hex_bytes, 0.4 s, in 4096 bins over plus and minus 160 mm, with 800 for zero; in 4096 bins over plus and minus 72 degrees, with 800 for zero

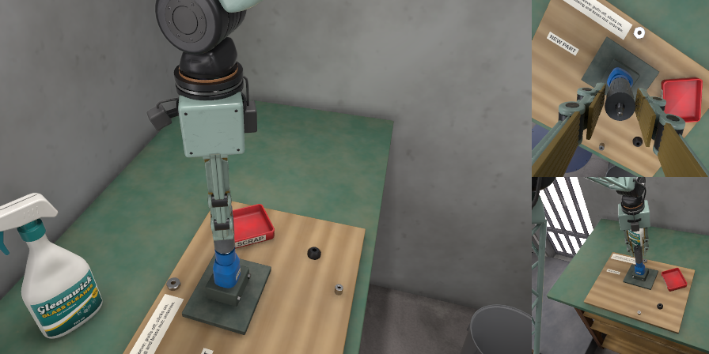R -76 496 525, 0 100 0, -12 0 99, 45. Camera 727, 0 62 78, 100 0 0

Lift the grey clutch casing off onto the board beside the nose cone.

8017FD7F780180158BF9E
